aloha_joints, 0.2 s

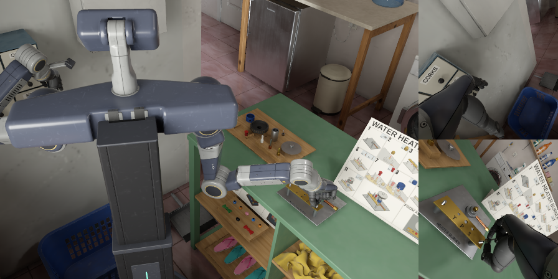R joints 85 13 32 103 20 -84 -64, -4 -607 75, -20 -15 -97, 56 -83 1, 3, tips 18 33 107, 18 58 108, 7 44 67, -10 42 60, -21 40 54. L joints 72 83 -55 125 76 -98 45, 402 259 339, 0 0 -100, -100 0 0, 96, tips 15 12 123, 21 -106 124, 4 -106 125, -13 -107 122, -28 -102 104. Torso joints 656. Base. Camera -824 -51 1102, 76 -15 -64, -17 -98 2
[1.249, 1.454, -0.958, 2.175, 1.321, -1.713, 0.780, 1.00, 0.015, 0.012, 0.123, 0.021, -0.106, 0.124, 0.004, -0.106, 0.125, -0.013, -0.107, 0.122, -0.028, -0.102, 0.104, 1.481, 0.227, 0.567, 1.793, 0.347, -1.465, -1.114, 0.03, 0.018, 0.033, 0.107, 0.018, 0.058, 0.108, 0.007, 0.044, 0.067, -0.010, 0.042, 0.060, -0.021, 0.040, 0.054, 0.656, 0.000, 0.000, 0.000]

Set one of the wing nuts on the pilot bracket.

[1.248, 1.454, -0.958, 2.175, 1.321, -1.713, 0.781, 1.00, 0.015, 0.012, 0.123, 0.021, -0.106, 0.124, 0.004, -0.106, 0.125, -0.013, -0.107, 0.122, -0.028, -0.104, 0.102, 1.479, 0.202, 0.576, 1.788, 0.386, -1.431, -1.122, 0.00, 0.018, 0.036, 0.106, 0.019, 0.054, 0.106, 0.007, 0.044, 0.067, -0.010, 0.042, 0.059, -0.021, 0.041, 0.054, 0.656, 0.000, 0.000, 0.000]
